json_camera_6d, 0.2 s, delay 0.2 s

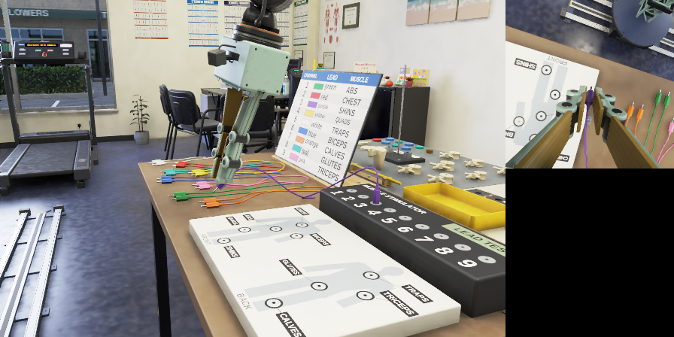R -55 2 810, -26 93 28, -47 -37 80, 12. Base. Camera 1117, 0 -97 -25
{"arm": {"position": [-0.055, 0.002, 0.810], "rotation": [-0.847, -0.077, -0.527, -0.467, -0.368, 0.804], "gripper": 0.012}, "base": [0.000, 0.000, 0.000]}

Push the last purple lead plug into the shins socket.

{"arm": {"position": [-0.059, 0.006, 0.772], "rotation": [-0.808, 0.233, -0.541, -0.589, -0.335, 0.736], "gripper": 0.000}, "base": [0.000, 0.000, 0.000]}
